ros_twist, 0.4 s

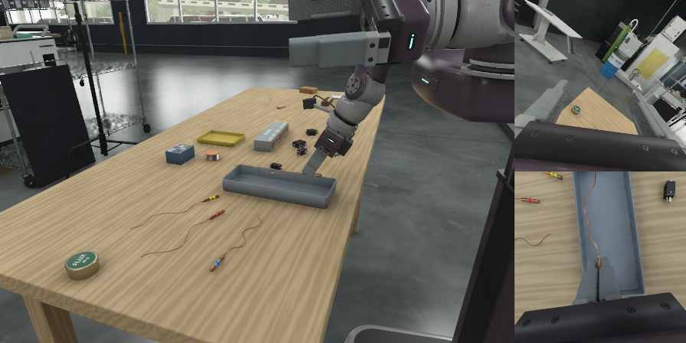R 365 27 83, 48 -6 -88, -13 -99 0, 7. L 361 400 414, 99 12 -7, 14 -90 41, 94. Base. Camera 315 827 431, 20 -89 -41, -98 -21 -2

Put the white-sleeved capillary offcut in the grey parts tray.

right_twist: {linear: {x: -0.003, y: -0.004, z: 0.000}, angular: {x: 0.01, y: 0.01, z: -0.02}}
right_gripper: {position: 0.000}
left_twist: {linear: {x: 0.000, y: 0.000, z: 0.000}, angular: {x: 0.00, y: 0.00, z: 0.00}}
left_gripper: {position: 0.094}
cmd_vel: {linear: {x: 0.000, y: 0.000}, angular: {z: 0.000}}
